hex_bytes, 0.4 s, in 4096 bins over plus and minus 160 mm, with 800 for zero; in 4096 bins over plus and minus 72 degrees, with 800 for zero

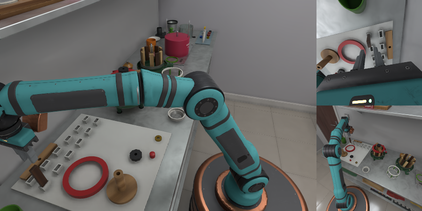R -420 508 384, 0 100 0, -96 0 29, 25. Base. Camera 1499, -1 62 78, 100 2 0

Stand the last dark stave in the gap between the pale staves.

82C7FD886800800800C51800800800
